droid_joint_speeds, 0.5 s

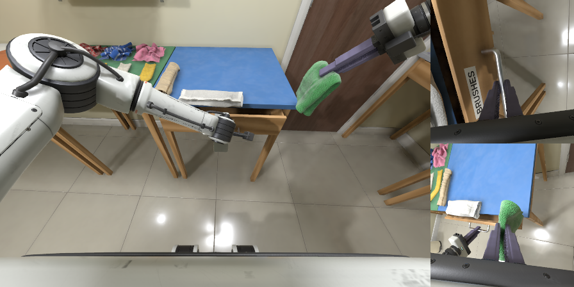R joints 127 58 -123 73 -45 68 14, 592 -338 959, 36 48 -80, -4 -85 -53, 9. L joints 97 1 -125 89 52 -58 17, 574 -24 700, 63 -3 -77, -77 3 -63, 12. Torso joints 215. Base. Head 0 52. Camera 147 0 1178, 62 0 -78, 0 -100 0

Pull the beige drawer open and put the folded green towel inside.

[0.00, 0.00, 0.00, 0.00, 0.00, 0.00, 0.00, 0.96, 0.04, 0.05, 0.06, 0.28, 0.04, -0.14, 0.11, 1.00, -0.002, 0.000, 0.000, 0.000, 0.00, 0.00]
